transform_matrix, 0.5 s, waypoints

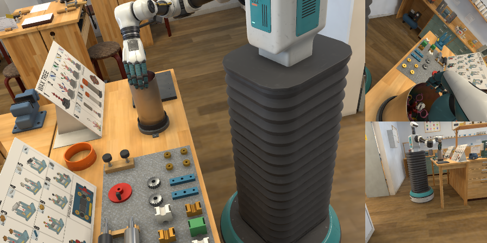R 377 -276 1064, 5 -2 -100, 40 92 0, 93, tips 15 -10 124, 21 97 125, 4 99 126, -13 95 122, -28 90 109. Base. Camera 746 743 1657, -34 -72 -60, -83 53 -16
matrix: -0.914 0.402 0.050 0.377 0.402 0.916 -0.024 -0.276 -0.056 -0.002 -0.998 1.064; gripper: 0.093; thumb: 0.015 -0.010 0.124; index: 0.021 0.097 0.125; middle: 0.004 0.099 0.126; ring: -0.013 0.095 0.122; little: -0.028 0.090 0.109
base: 0.000 0.000 0.000

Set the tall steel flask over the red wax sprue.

matrix: -0.914 0.402 0.050 0.377 0.401 0.916 -0.027 -0.276 -0.057 -0.004 -0.998 1.064; gripper: 0.096; thumb: 0.015 -0.018 0.119; index: 0.021 0.106 0.123; middle: 0.004 0.108 0.123; ring: -0.013 0.106 0.120; little: -0.028 0.099 0.105
base: 0.001 0.000 0.000
